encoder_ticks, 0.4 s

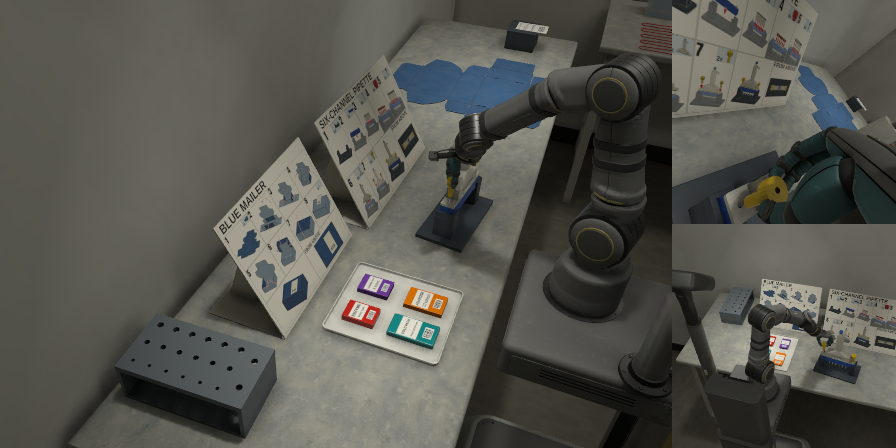R joints 17 4 -6 131 -57 31 93, 378 -215 172, 0 0 -100, 33 -94 0, 18, tips 12 23 104, 20 54 105, 5 53 105. Torso joints 573. Base. Camera 172 975 991, 30 -72 -63, -92 -39 2
2247,2091,1976,3535,1399,2406,3111,18,12,23,104,20,54,105,5,53,105,573,0,0,2048

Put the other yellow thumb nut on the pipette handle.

2243,2115,1973,3534,1364,2399,3148,3,13,34,101,19,48,103,5,48,103,573,0,0,2048
